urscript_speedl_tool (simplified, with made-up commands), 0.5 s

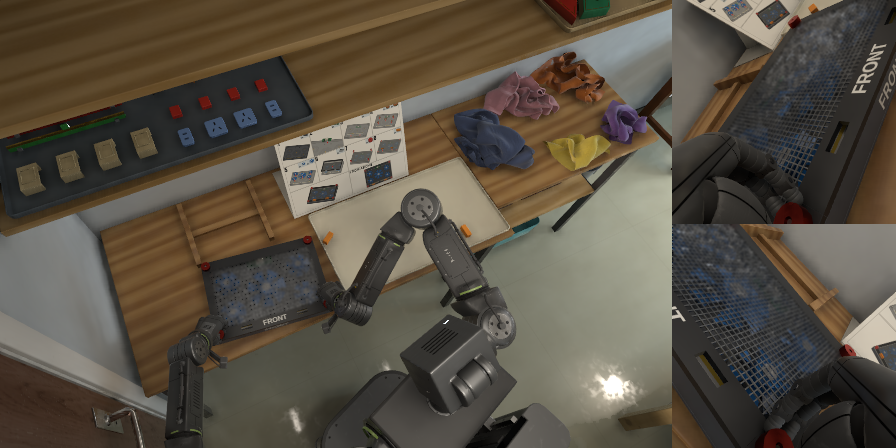R 28 1312 443, 0 100 0, -54 0 84, 16, tips 13 24 104, 20 51 105, 6 55 106, -9 36 47, -18 35 43. L -264 1313 350, 1 100 1, -21 1 -98, 16, tips 15 -25 104, 21 -54 105, 5 -55 105, -8 -36 47, -18 -35 43. Base. Camera 1362, 4 88 47, 100 -4 0

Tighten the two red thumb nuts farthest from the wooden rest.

right: speedl(in_tool([0.001, 0.001, 0.000, -0.01, -0.01, 0.40]), a=5)
right: rq_move(251)
right: set_thumb([0.001, -0.003, 0.001])
right: set_index([0.000, 0.000, 0.000])
right: set_middle([0.000, 0.000, 0.000])
right: set_ring([0.000, 0.000, 0.000])
right: set_little([0.000, 0.000, 0.000])
left: speedl(in_tool([0.000, -0.001, -0.001, 0.02, 0.00, -0.36]), a=5)
left: rq_move(246)
left: set_thumb([0.003, -0.012, -0.003])
left: set_index([-0.001, 0.002, 0.000])
left: set_middle([0.000, 0.004, -0.002])
left: set_ring([0.000, 0.003, 0.011])
left: set_little([0.001, 0.003, 0.010])
set_base([0.000, 0.000, 0.000])
